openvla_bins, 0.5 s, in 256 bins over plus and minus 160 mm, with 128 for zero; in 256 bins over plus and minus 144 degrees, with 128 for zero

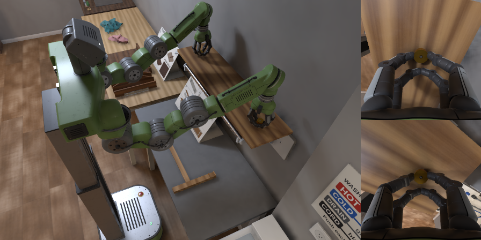R 343 11 1098, 5 66 75, 81 41 -42, 21, tips 17 -19 146, 18 19 147, -18 5 141, -18 -5 141. L 128 -393 1469, 4 66 75, 86 -41 30, 21, tips 20 18 146, 18 -19 146, -18 -4 141, -18 6 141. Base. Camera 2144, 0 -68 -74

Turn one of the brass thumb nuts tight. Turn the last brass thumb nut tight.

127 128 128 128 129 130 13 128 128 128 128 128 128 128 128 128 128 128 128 128 127 128 128 130 130 13 128 128 128 129 128 127 128 128 128 128 128 128 128 128 128
